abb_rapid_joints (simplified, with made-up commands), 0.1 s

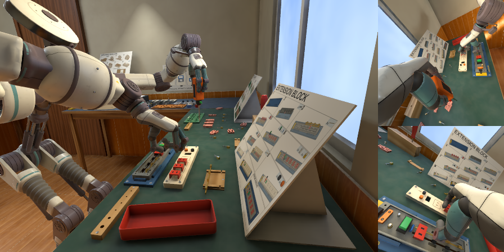R joints -34 140 63 126 50 -67 95, 686 -54 47, 5 1 -100, 100 8 5, 25, tips 24 27 133, 25 89 135, 9 55 92. L joints 110 64 -49 108 96 -81 -7, 703 288 241, -1 0 -100, -64 77 1, 36, tips 22 -29 153, 30 -85 154, 6 -86 154. Torso joints 276. Base. Camera 975 -629 329, -32 90 -28, 95 32 -6
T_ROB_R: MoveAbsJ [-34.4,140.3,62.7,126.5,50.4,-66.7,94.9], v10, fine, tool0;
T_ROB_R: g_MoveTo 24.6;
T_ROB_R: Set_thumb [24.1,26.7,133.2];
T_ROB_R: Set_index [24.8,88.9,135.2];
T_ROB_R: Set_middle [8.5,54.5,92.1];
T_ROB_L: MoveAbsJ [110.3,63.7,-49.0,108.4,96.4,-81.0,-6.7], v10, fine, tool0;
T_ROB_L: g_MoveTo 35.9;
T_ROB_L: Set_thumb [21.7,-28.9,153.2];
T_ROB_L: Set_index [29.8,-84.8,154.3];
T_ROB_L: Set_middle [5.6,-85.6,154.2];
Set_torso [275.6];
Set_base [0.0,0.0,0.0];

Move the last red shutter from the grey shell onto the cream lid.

T_ROB_R: MoveAbsJ [-34.7,141.8,63.4,130.8,49.9,-70.6,99.2], v300, fine, tool0;
T_ROB_R: g_MoveTo 24.0;
T_ROB_R: Set_thumb [24.2,26.5,132.9];
T_ROB_R: Set_index [25.0,88.4,135.1];
T_ROB_R: Set_middle [8.5,54.7,92.1];
T_ROB_L: MoveAbsJ [110.3,63.7,-49.1,108.4,96.3,-80.9,-6.8], v20, fine, tool0;
T_ROB_L: g_MoveTo 21.0;
T_ROB_L: Set_thumb [24.9,-60.0,144.1];
T_ROB_L: Set_index [29.2,-65.7,149.3];
T_ROB_L: Set_middle [6.7,-74.4,150.2];
Set_torso [277.4];
Set_base [-0.2,0.1,0.0];
